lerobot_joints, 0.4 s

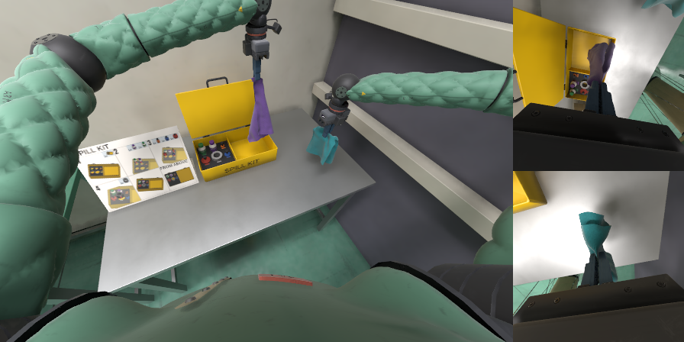R joints 101 63 -114 112 -91 75 -149, 709 -376 247, 0 0 -100, 30 -96 0, 4. L joints 94 18 -83 86 -87 98 -6, 826 -74 457, 1 -1 -100, -96 -28 0, 3. Torso joints 803. Base. Head -5 52. Camera 141 -12 755, 61 -5 -79, -9 -100 0
{"right_j1.pos": 101.0, "right_j2.pos": 62.6, "right_j3.pos": -113.7, "right_j4.pos": 111.7, "right_j5.pos": -90.8, "right_j6.pos": 75.1, "right_j7.pos": -149.1, "right_grip.pos": 3, "left_j1.pos": 94.2, "left_j2.pos": 18.2, "left_j3.pos": -82.7, "left_j4.pos": 86.0, "left_j5.pos": -87.3, "left_j6.pos": 97.9, "left_j7.pos": -5.6, "left_grip.pos": 2, "t1.pos": 803.2, "forward.pos": 0.0, "left.pos": 0.0, "turn_left.pos": 0.0, "pan.pos": -5.2, "tilt.pos": 51.8}

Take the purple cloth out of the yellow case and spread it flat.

{"right_j1.pos": 101.0, "right_j2.pos": 62.6, "right_j3.pos": -113.7, "right_j4.pos": 111.6, "right_j5.pos": -90.8, "right_j6.pos": 75.1, "right_j7.pos": -149.1, "right_grip.pos": 5, "left_j1.pos": 96.3, "left_j2.pos": 18.4, "left_j3.pos": -80.6, "left_j4.pos": 94.3, "left_j5.pos": -83.7, "left_j6.pos": 100.2, "left_j7.pos": 3.1, "left_grip.pos": 5, "t1.pos": 803.1, "forward.pos": 0.2, "left.pos": -0.1, "turn_left.pos": 0.0, "pan.pos": -5.2, "tilt.pos": 51.8}
